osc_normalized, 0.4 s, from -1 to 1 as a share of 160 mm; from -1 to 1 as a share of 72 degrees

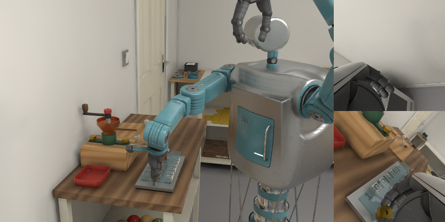R 530 -45 906, 0 1 -100, -51 -86 -1, 18, tips 15 31 124, 25 64 125, 6 64 124. L 452 301 1405, 0 0 -100, -100 0 0, 45, tips 15 -17 124, 21 -77 125, 4 -77 125. Base. Camera 985 899 1471, -45 -84 -30, -89 47 1

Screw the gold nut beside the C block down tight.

[-0.001, -0.002, -0.004, 0.000, 0.000, 0.000, 0.52, -0.019, -0.127, 0.039, 0.013, 0.070, 0.019, 0.000, 0.059, 0.015, 0.000, 0.000, 0.000, 0.000, 0.000, 0.000, 0.07, 0.000, 0.000, 0.000, 0.000, 0.000, 0.000, 0.000, 0.000, 0.000, 0.000, 0.000, 0.000]
